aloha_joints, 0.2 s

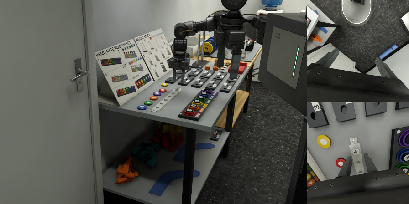R joints 83 84 -99 74 -74 4 19, 350 -709 68, 0 1 -100, -88 48 1, 37. L joints 155 13 -125 125 -39 43 -158, 371 110 385, 0 0 -100, 0 100 0, 110. Torso joints 745. Base. Camera 696 990 656, -11 -92 -39, -99 11 2
[2.704, 0.227, -2.175, 2.188, -0.684, 0.744, -2.750, 1.00, 1.444, 1.468, -1.733, 1.290, -1.294, 0.073, 0.329, 0.34, 0.745, 0.000, 0.000, 0.000]

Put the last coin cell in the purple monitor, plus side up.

[2.706, 0.228, -2.173, 2.190, -0.684, 0.745, -2.747, 1.00, 1.403, 1.446, -1.752, 1.248, -1.231, 0.089, 0.262, 0.34, 0.745, 0.000, 0.000, 0.000]
